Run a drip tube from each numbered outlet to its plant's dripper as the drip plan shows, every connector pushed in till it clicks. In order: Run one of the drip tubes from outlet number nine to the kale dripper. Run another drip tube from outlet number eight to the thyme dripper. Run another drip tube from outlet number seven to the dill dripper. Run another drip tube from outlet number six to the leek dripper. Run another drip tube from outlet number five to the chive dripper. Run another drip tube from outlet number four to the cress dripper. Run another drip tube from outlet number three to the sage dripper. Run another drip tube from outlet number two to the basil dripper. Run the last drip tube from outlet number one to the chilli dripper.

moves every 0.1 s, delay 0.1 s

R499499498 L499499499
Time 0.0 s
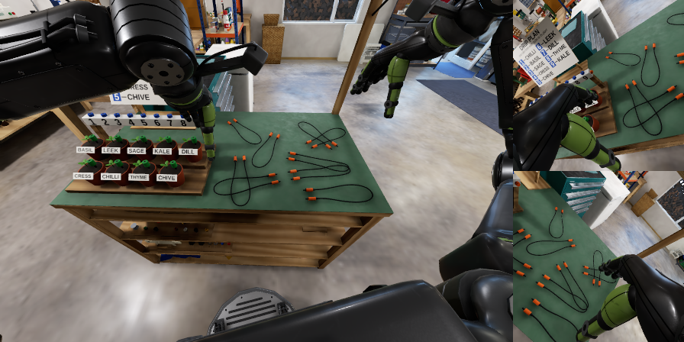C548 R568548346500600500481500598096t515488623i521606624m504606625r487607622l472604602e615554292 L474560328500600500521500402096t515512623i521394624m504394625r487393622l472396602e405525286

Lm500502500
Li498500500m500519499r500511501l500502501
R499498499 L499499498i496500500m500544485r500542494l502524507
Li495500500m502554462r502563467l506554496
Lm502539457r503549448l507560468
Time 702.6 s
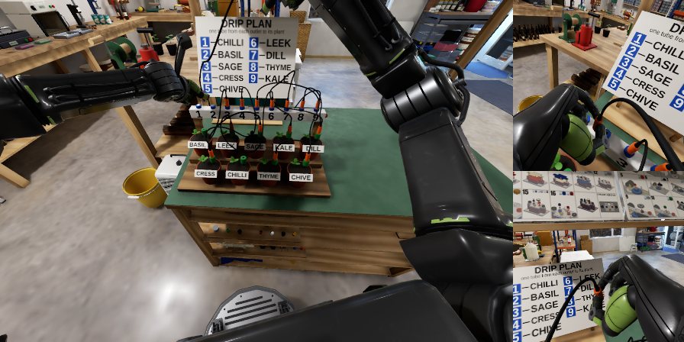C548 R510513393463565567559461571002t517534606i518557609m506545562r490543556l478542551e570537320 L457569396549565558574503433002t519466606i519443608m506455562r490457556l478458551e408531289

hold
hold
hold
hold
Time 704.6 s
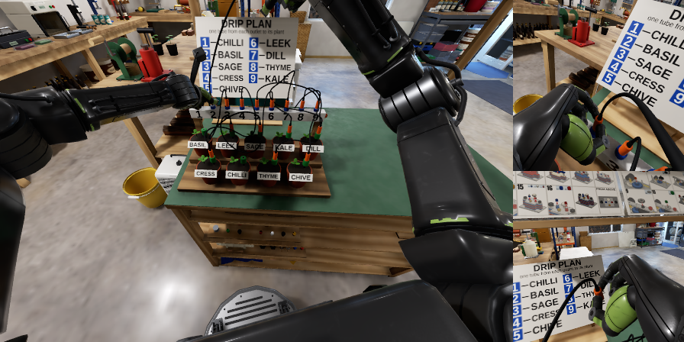C548 R510513394463565567559461571002t517534606i518557609m506545562r490543556l478542551e570537320 L461574402549565558575504433002t519466606i519443607m506455562r490457556l478458551e414535293

R499499499
hold
Lt500492497i502510494m500500501r500500501
Lt500485493i503515490l500500501
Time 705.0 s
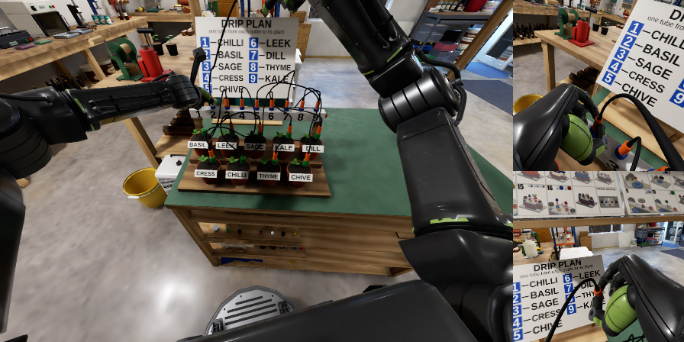C548 R510513394463565567559461571002t517534606i518557609m506545562r490543556l478542551e570537320 L461574402549565558575504433002t519466606i519443607m506455562r490457556l478458551e414535293

Lt501480489i503519486
L499504499502499503500
L500506498504499506500t502479488i504520485
L500508497505500507500m500500499r500500499l500500499e503502502
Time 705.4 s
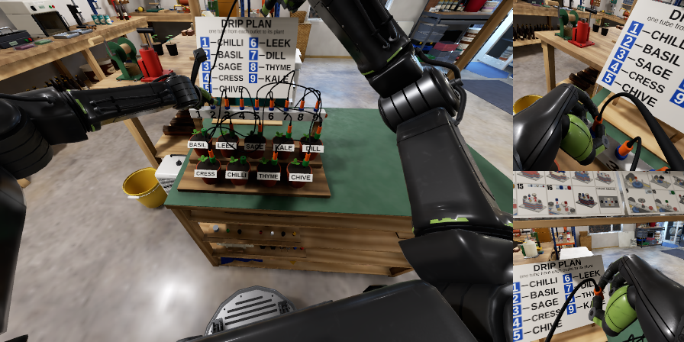C548 R510513394463565567559461571002t517534606i518557609m506545562r490543556l478542551e570537320 L460575402548565559575506434002t519466606i519444607m506455563r490457557l478458552e414536293

L500509497505500506500
L500510498504500505500
L500511498503500504500
L500513498502500504500
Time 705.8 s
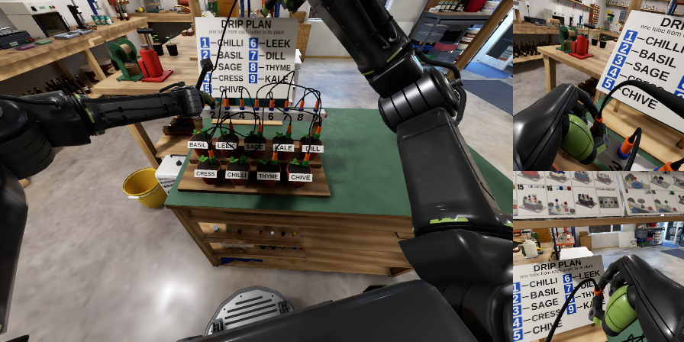C548 R510513394463564567559461571002t517534606i518557609m506545562r490543556l478542551e570537321 L460575402541564565574519435001t521465606i519444607m506455562r490457556l478458551e414536294

L500513499502500504500
L500511499
Lt497481490
hold
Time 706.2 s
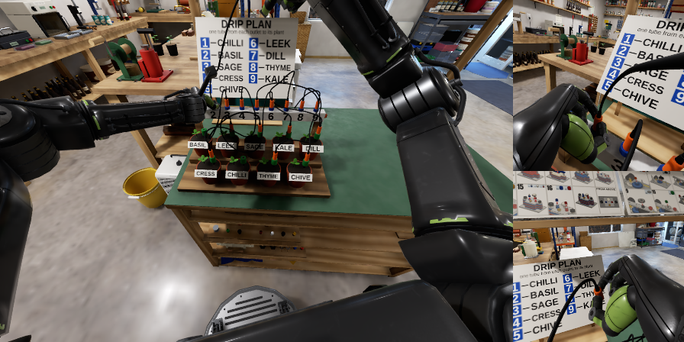C548 R510513394463565567559461571002t517534606i518557609m506545562r490543556l478542551e570537321 L460577402539563567573524436000t522465605i519444607m506455562r490457556l478458551e415537295

hold
L499499499500500500500
hold
hold
hold
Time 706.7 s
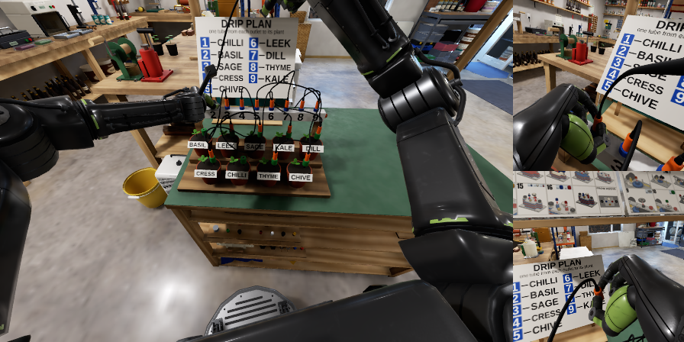C548 R510513394463565567559461571002t517534606i518557609m506545562r490543556l478542551e570537320 L460576402539563567573524436000t521465606i519444607m506455562r490457556l478458551e414537294

L500499498
hold
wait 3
Lt498490495i502512493
Rt501506497 Lt501500500i500501500
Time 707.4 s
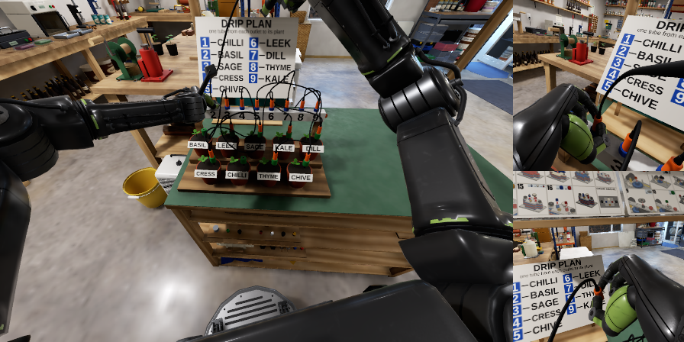C548 R510513393463565567559461571002t517534606i518557609m506545562r490543556l478542551e570537320 L461576402539563567573524436000t521465606i519444607m506455562r490457556l478458551e414537294

L499499499t500502500i499498500
Lt500504500i499496499
Lt498506500i498492499m500501503r500501502l500501501
Lt496507501i498492500m500501506r500503503l501503503
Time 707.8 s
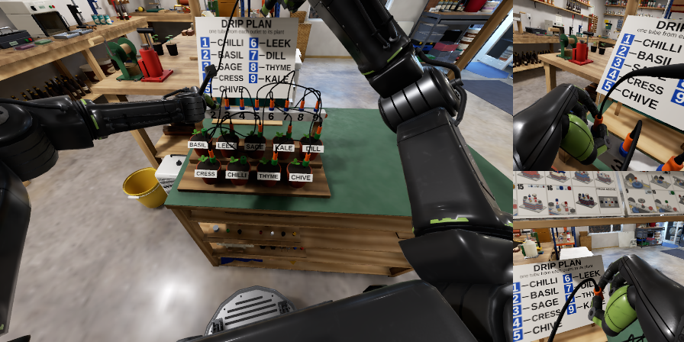C548 R510513394463565567559461571002t518534607i518557608m506545562r490543556l478542551e570537320 L460576402539563567573524436006t521469606i519440607m506455563r490457556l478458551e414537294

Lt497502501i499496501r500502506l501502505
Lt498499500m500500506r500501504
Lm500500506r500500503
Lr500500502l500499503
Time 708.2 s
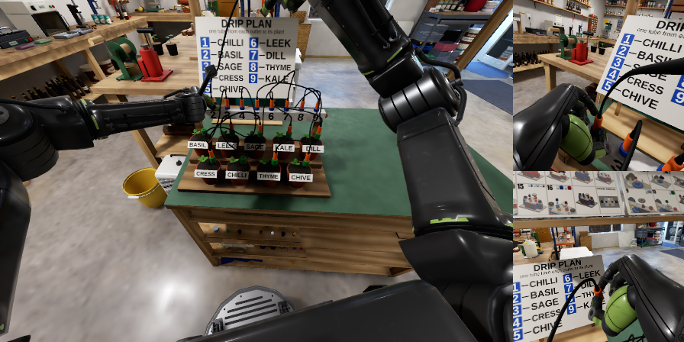C548 R510513393463565567559461571002t518534607i518557608m506545562r490543556l478542551e570537320 L460576402539563567573524436012t518472607i518434608m506456570r490460561l478461556e414537294

Lr500500502
Lm500500501r500500502l500500502
L497501495r500500502
L492505489499500500500r500500502l501500501
